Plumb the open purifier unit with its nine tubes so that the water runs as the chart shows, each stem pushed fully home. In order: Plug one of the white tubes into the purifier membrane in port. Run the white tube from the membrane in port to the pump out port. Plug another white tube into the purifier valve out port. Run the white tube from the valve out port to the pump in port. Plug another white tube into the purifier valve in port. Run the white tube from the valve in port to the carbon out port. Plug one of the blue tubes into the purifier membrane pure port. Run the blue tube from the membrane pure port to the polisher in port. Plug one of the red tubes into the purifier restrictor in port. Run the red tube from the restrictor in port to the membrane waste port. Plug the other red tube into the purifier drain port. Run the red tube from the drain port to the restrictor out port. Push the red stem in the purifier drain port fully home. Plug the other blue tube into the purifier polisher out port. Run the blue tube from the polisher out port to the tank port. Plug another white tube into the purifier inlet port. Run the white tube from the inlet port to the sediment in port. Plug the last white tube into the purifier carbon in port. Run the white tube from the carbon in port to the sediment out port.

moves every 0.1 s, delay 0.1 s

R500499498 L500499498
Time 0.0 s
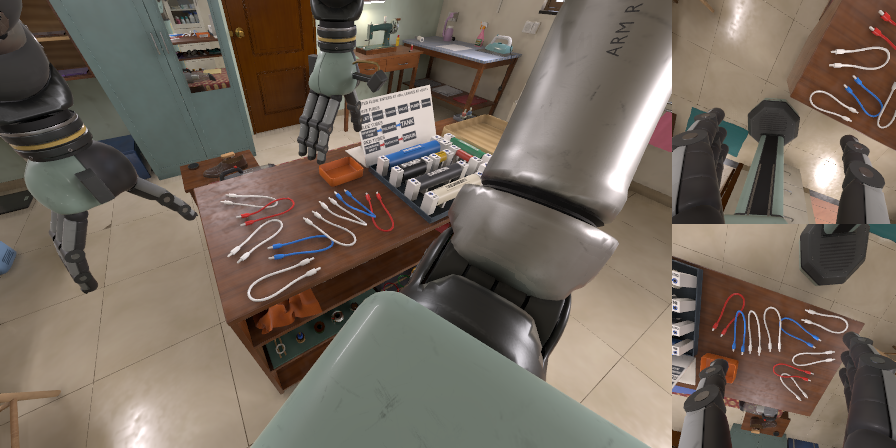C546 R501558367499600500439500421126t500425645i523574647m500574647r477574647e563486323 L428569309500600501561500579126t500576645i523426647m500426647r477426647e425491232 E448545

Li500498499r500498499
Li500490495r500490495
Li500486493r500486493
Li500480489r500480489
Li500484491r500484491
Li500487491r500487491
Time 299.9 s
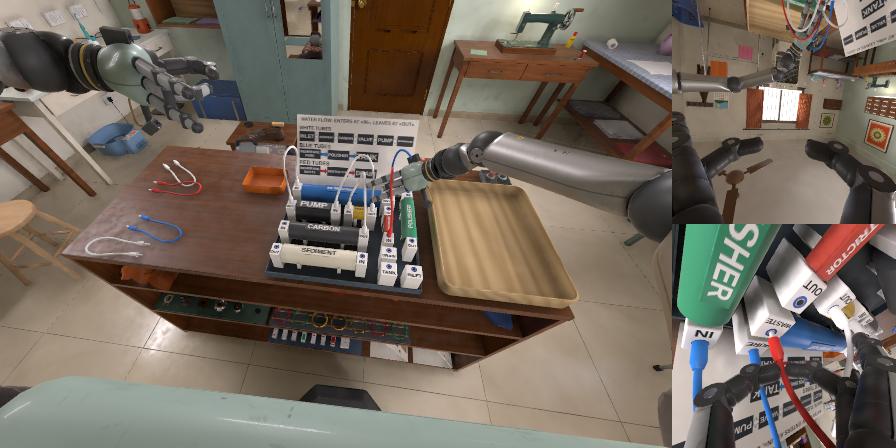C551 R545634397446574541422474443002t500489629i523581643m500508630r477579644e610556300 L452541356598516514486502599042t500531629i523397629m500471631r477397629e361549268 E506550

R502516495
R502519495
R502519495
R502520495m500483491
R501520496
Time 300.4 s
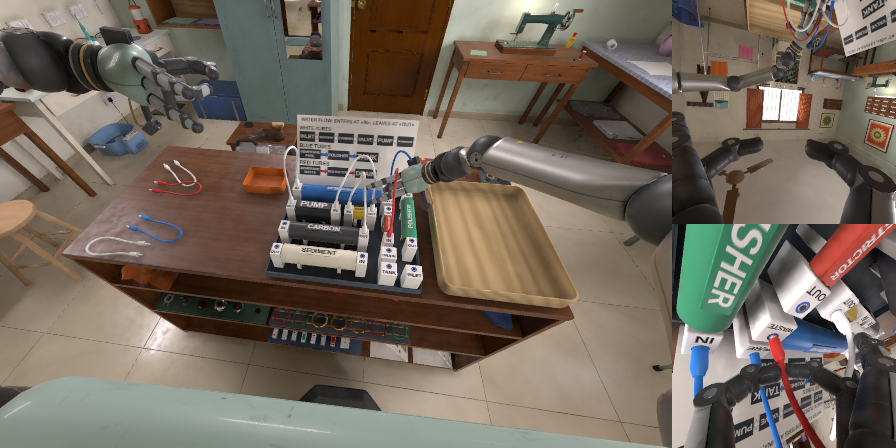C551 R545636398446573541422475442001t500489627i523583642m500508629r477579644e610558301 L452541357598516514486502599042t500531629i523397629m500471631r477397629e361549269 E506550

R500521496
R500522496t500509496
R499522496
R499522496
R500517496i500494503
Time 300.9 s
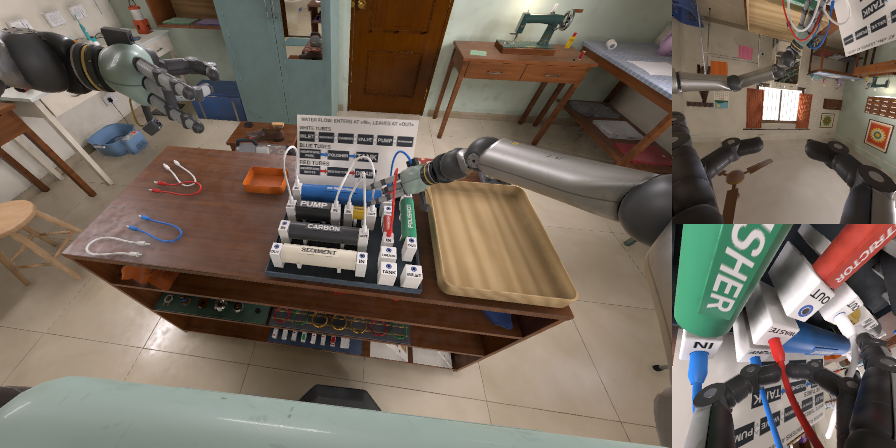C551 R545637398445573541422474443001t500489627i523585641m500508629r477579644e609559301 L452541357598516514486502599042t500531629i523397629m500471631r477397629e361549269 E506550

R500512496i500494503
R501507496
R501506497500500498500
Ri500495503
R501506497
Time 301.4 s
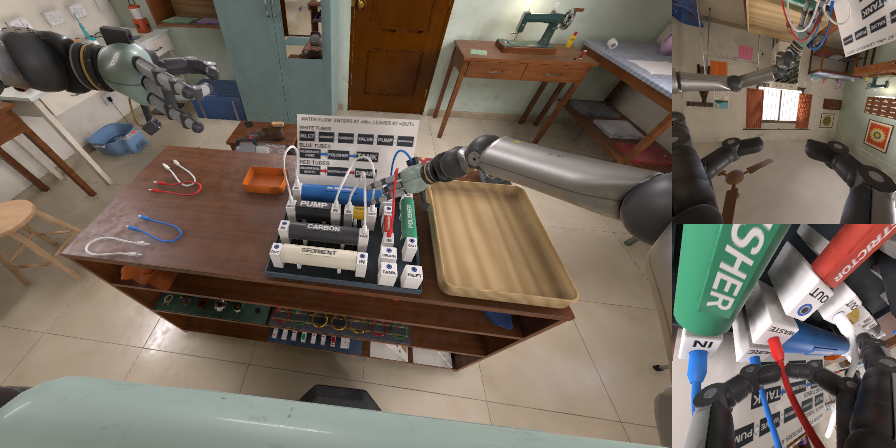C551 R545637397445574540423474442002t500489628i523584642m500508630r477579644e609558301 L452541356598516514486502599042t500531629i523397629m500471631r477397629e361549268 E506550

hold
Ri500494503
Ri500493503
R501505498
R501500498i500494503
R501496498i500495503
R501496498
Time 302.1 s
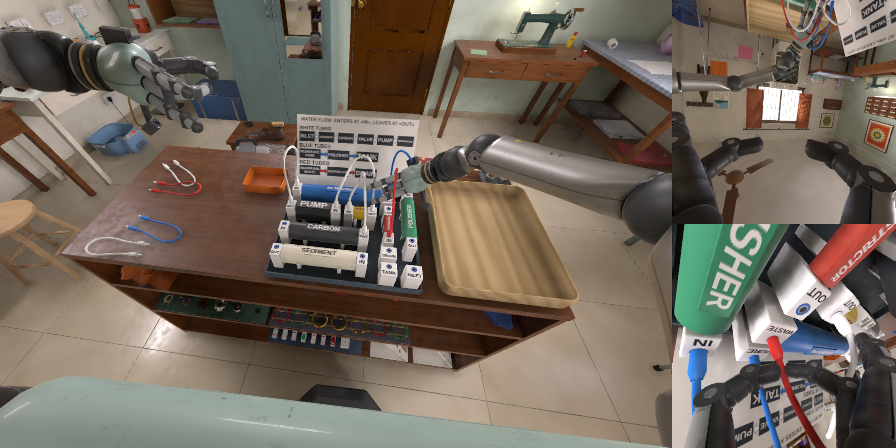C551 R545636397446574540422474443002t500488629i523582643m500508630r477579644e610557300 L452541356598516514486502599042t500531629i523397629m500471631r477397629e361549268 E506550

Ri500495503
hold
Rt500511493
Ri500496502
Ri500497501m500484490r500499501 Lt500497500m500502500
Rt500505495i500504498m500491493r500506497 Lt500494500m500505500
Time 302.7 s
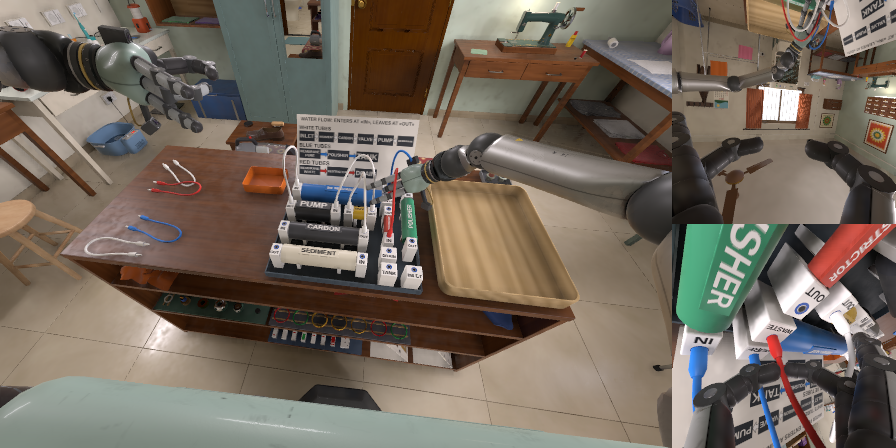C551 R545636396446574540422475442002t500488630i523582643m500507631r477580644e610557300 L452541356598516514485502599041t500530629i523397629m500472631r477397629e361549267 E506550

Rt500497498i500514492m500504498r500516491
Rt500491499i500513492m500512499r500519487 Lt500495500m500505500
Rt500490500i500513491m500513500r500516489 Lm500505500
Rt500491500m500512500r500512490 Lt500498500
Rt500492500i500506495m500505501r500509492 Lt500498499m500503500
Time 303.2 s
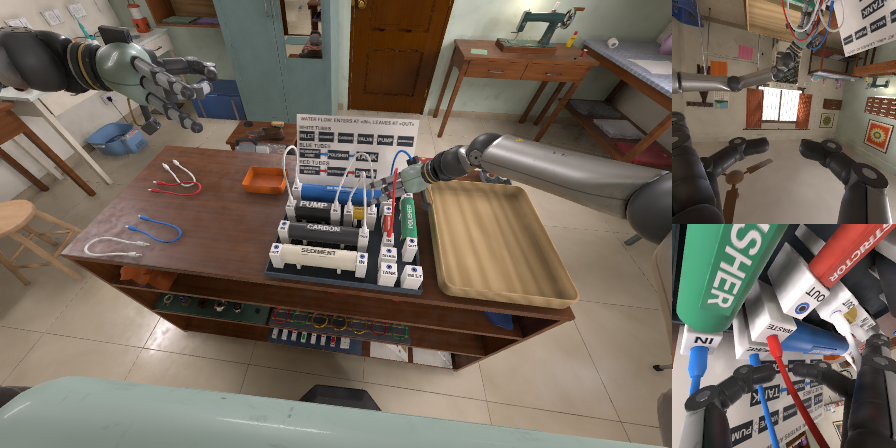C551 R544636396446574540422475442023t500479629i523597634m500520630r477603628e610557300 L452541356598516514486502599028t500524629i523397629m500479630r477397629e361549267 E506550

Rm500501500 Lt500497499
Ri500504496 Lt500499499i500501501m500504499r500501501
Li500500499m500501500r500500499
R504497498r500499501 L500501499501499501500i500501500m500502500r500501500
R511495492i500502498r500498502e506492495 L494508504504495507500t500499500i500499499m500499500r500499499
R520492485t500499501r500497502e516491490 L488515508506492512500r500499499
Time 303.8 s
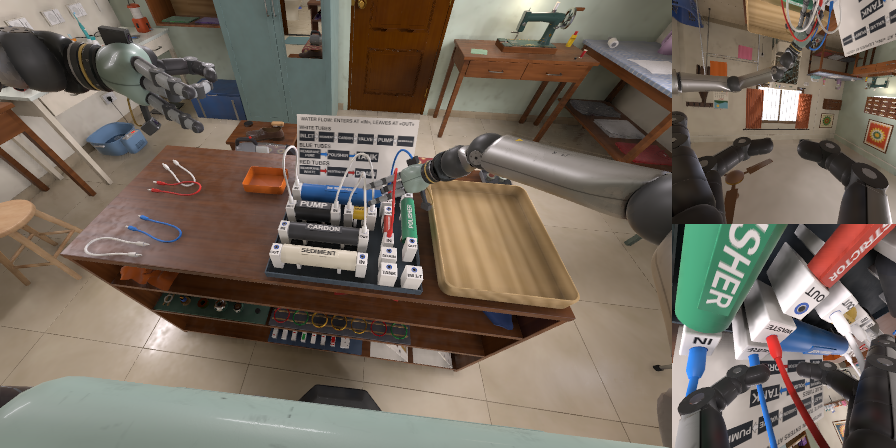C551 R546635395446574540422475442027t500476628i523598633m500520630r477606626e612556298 L450543357596520518482499598024t500523629i523398629m500481630r477398629e361549266 E506550

R528490479r500497502 L486517509507490514500i500499500
R530491476t500502500i500502498r500498502 L486518510508489514500
R532488475t500503500 L485518510508490515500
R534488473i500503497 L484519511507491515500
R535488473i500505496 L485519511506491516500
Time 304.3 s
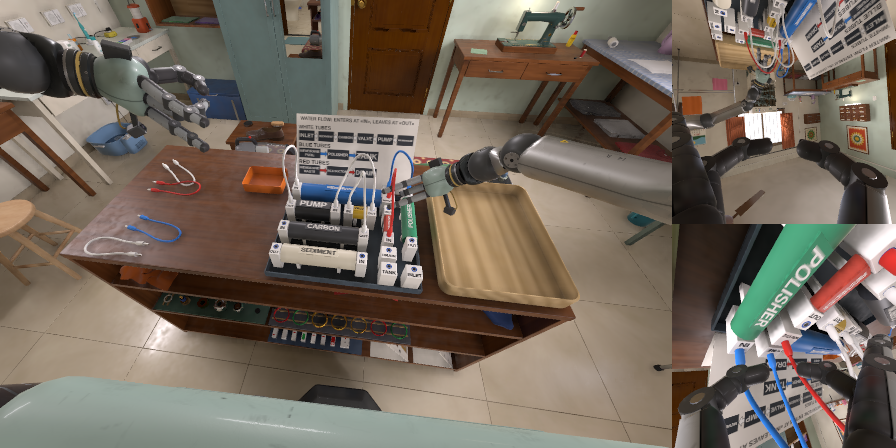C551 R560629385447574541422475443026t500477629i523595636m500520630r477604628e626551285 L442552363585539536469481593024t500522629i523397629m500481630r477398629e360548264 E506550

R534487474i500505496 L486519511506491516500
R532484475 L486519510506491516500
R530478477i500504496e517487474 L485519511506491516500
R523469482500499499500i500504497 L485518511506491516500
R518459486500498499500 L485519511505491516500
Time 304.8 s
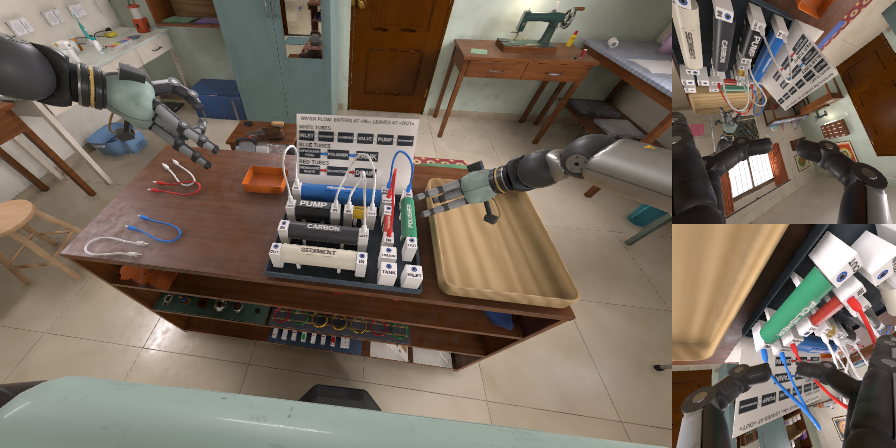C551 R578618371447574541422476442025t500478629i523599632m500520630r477603629e637546270 L432565371560557556463458583024t500522629i523397629m500481630r477398629e360547265 E506550

R514454488i500504496 L485520511504492516500
R511449491500498499500i500502498 L486520511504492517500
R509449492500498499500 L486519511504492517500
R504451490500497499500 L487517510504493516500
R494459487501495498500 L492510505502496509500
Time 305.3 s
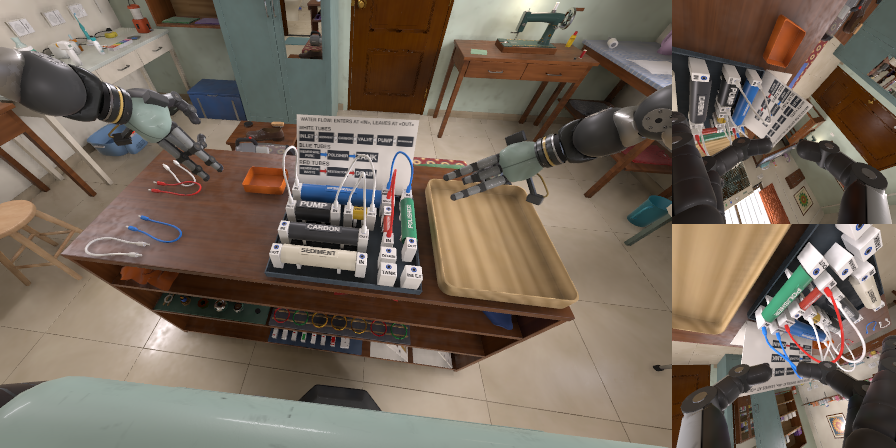C551 R584593366446575539424477439025t500478629i523603629m500520630r477603629e639538263 L423576378532567567467441574024t500522629i523397629m500481630r477398629e361547269 E506550

R481466485502492497500e496484501 L497503500501498503500
R467475482502489496500e495484504
R458481480503487496500e494487507
R455484479503487496500e493489509
R454485478503487495500e492489511
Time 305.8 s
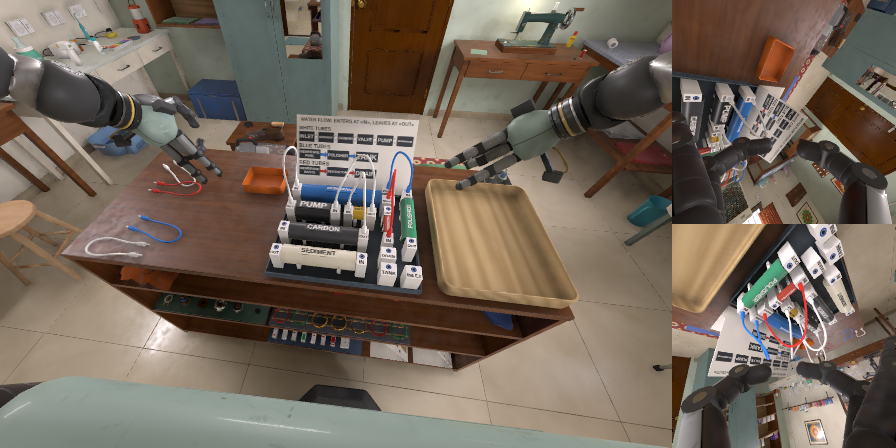C551 R569580357445576533435485426025t500478629i523603629m500520630r477603629e637531264 L422577378529567568468440573024t500522629i523397629m500481630r477398629e362547270 E506550

R453486478504486495500e489486513
R457487480503487496500
R475491488502493498500
R493497495
hold
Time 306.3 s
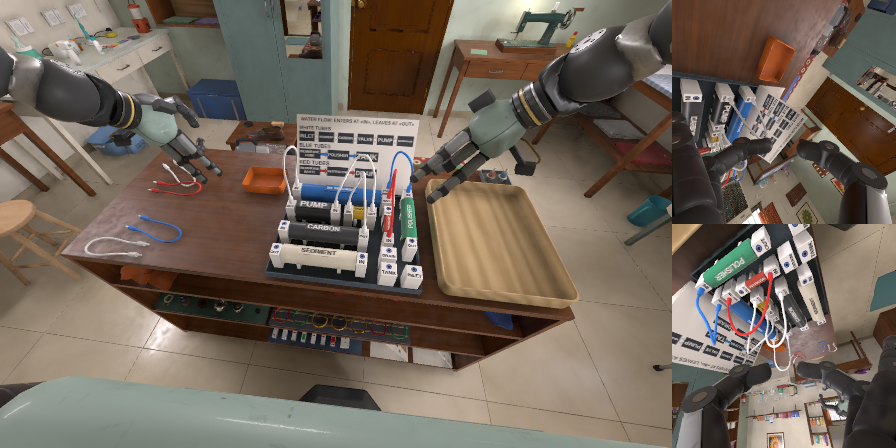C551 R549574349445579527449493414025t500478629i523603629m500520630r477603629e634526268 L422577378530567568467440573024t500522629i523397629m500481630r477398629e362547270 E506550

R502500499
L501499499
hold
hold
R500499499 L500500499
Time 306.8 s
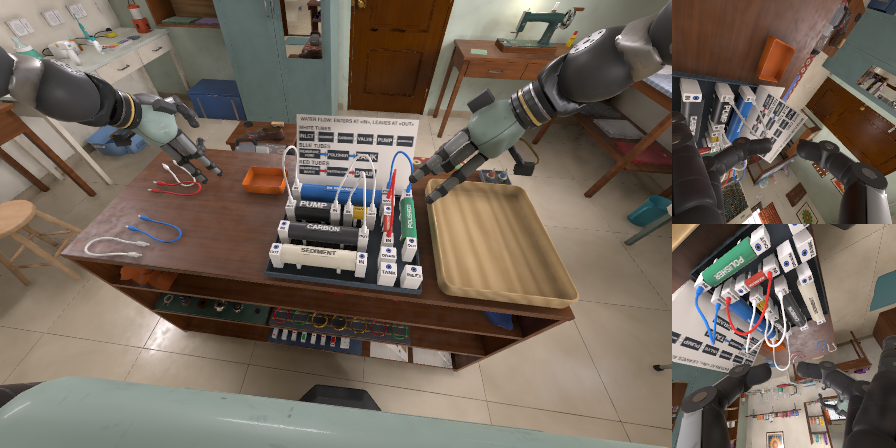C551 R549574349444579527449493414025t500478629i523603629m500520630r477603629e633526268 L422577378530567568468440573024t500522629i523397629m500481630r477398629e362547270 E506550

hold
hold
hold
B500502499
B501509497
B502519494
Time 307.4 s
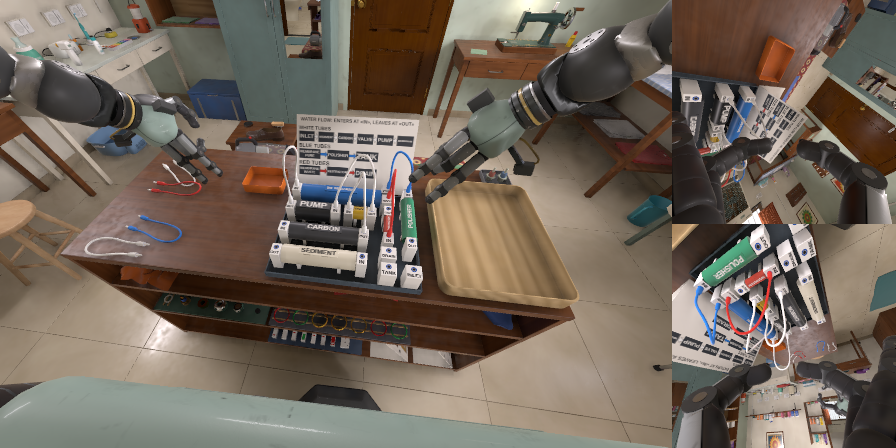C551 R549574349444579527449493414025t500478629i523603629m500520630r477603629e632526268 L422577378529567568468440573024t500522629i523397629m500481630r477398629e360547270 E506550

L497500500 B503529492
B503537490
B504545487
B505551485
B506557484
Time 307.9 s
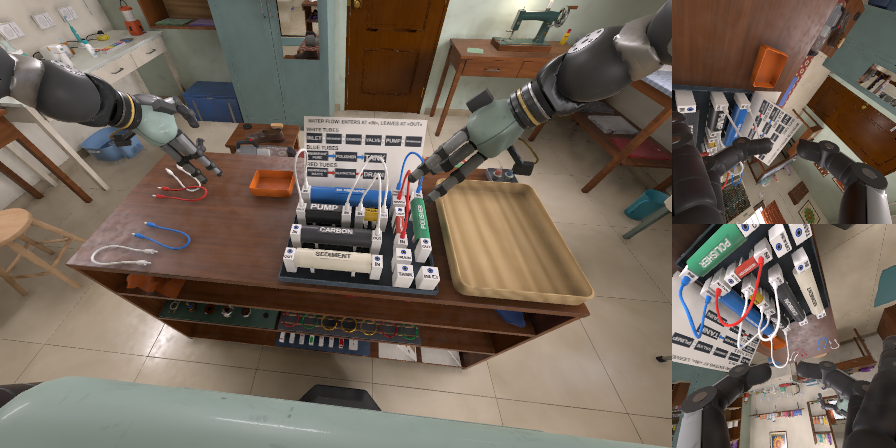C551 R549574349444579527449493414025t500478629i523603629m500520630r477603629e633526269 L422577379529567568468440573024t500522629i523397629m500481630r477398629e362547270 E506550

B507561482
B507565481
B507566481
B507567481
B507565481
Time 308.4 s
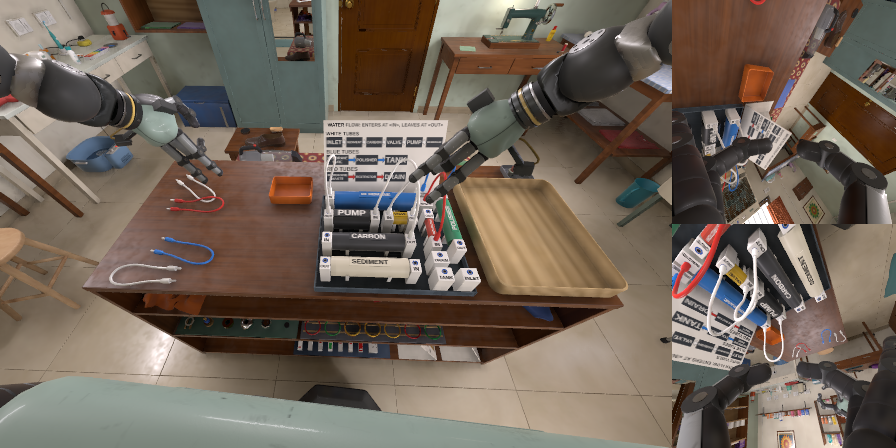C551 R549574349444579527449493414025t500478629i523603629m500520630r477603629e634526268 L422577379530567568467440573024t500522629i523397629m500481630r477398629e362547270 E506550

B507563481
B506559482
R502500499 B505555484
B505548486
B504540488
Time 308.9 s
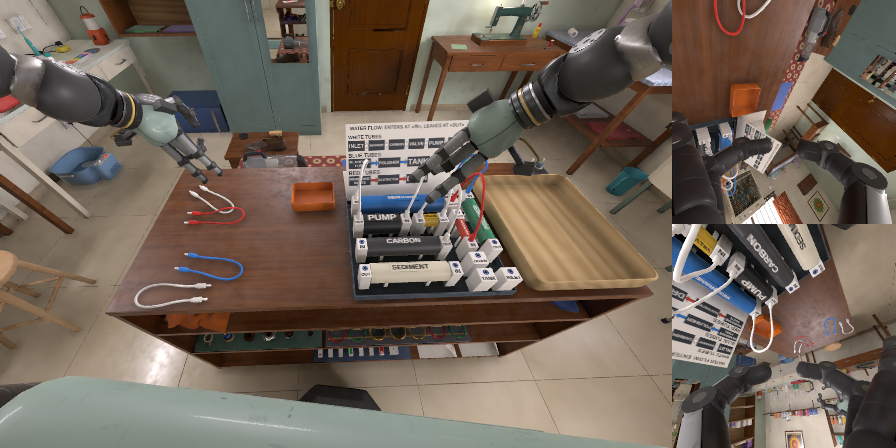C551 R549574349445579527449493414025t500478629i523603629m500520630r477603629e634526268 L423577379530567568467440573024t500522629i523397629m500481630r477398629e363547270 E506550

B503532491
B502524494
B502514496
B501505498
hold
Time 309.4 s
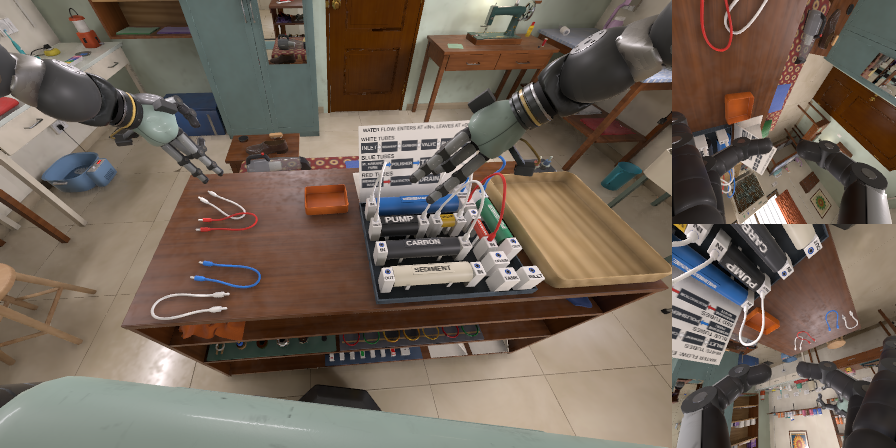C551 R550574349445579527449493414025t500478629i523603629m500520630r477603629e635526268 L423577378530567568467440573024t500522629i523397629m500481630r477398629e363547270 E506550

hold
hold
hold
hold
hold
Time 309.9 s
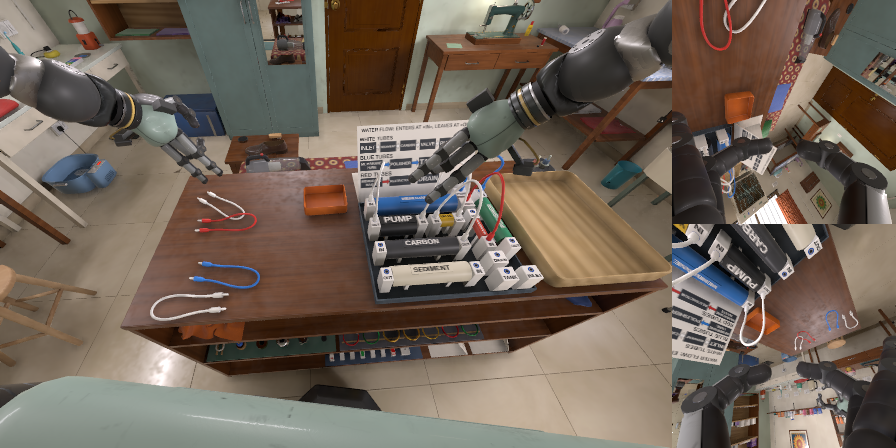C551 R549574349444579527449493414025t500478629i523603629m500520630r477603629e633526268 L422577379530567568468440573024t500522629i523397629m500481630r477398629e362547270 E506550

hold
hold
L496520497493501504500
L490542496486501507500
L488551497484501508500
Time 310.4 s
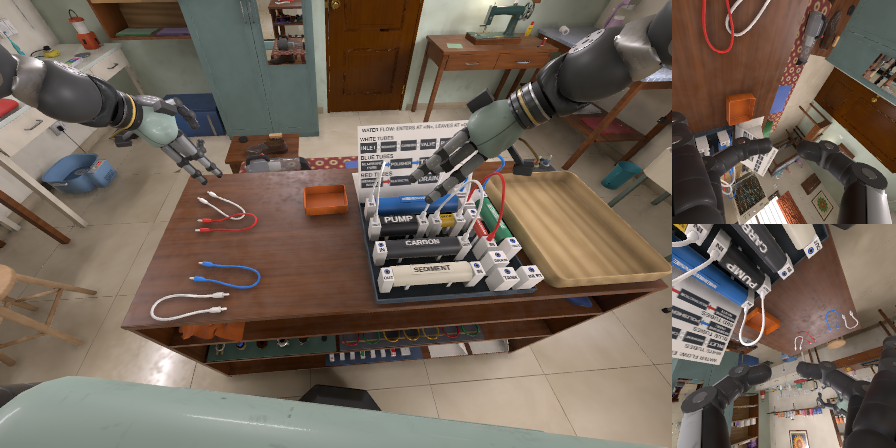C551 R549574349444579527449493414025t500478629i523603629m500520630r477603629e633526269 L421584378528573563470444578024t500522629i523397629m500481630r477398629e363547274 E506550

L488550497484501508500
L489550495483502508500
L489549495483502508500
L489550496484501509500e517502529
L489550496484501509500e522500532
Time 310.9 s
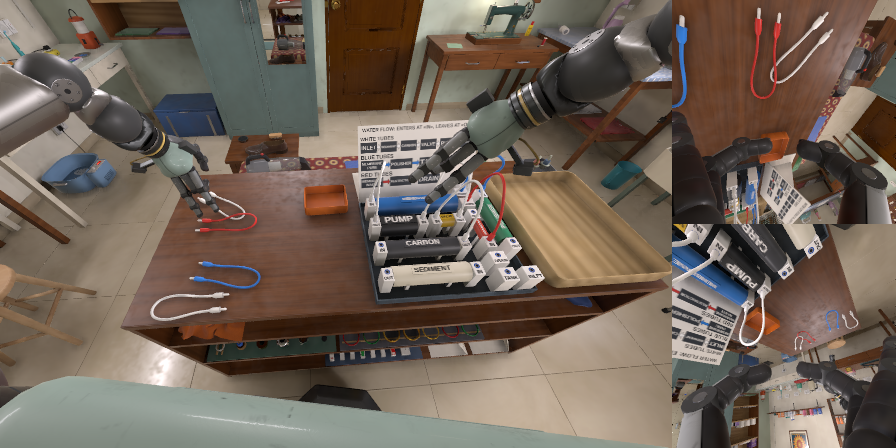C551 R549574349444579527449493414025t500478629i523603629m500520630r477603629e633526268 L414612376517592536479468592024t500522629i523397629m500481630r477398629e370549287 E506550

L489550496484501509500e526499534
L489546496485501508500e526497532
L493527497491501505500e518498521
Le507498508
L500499498
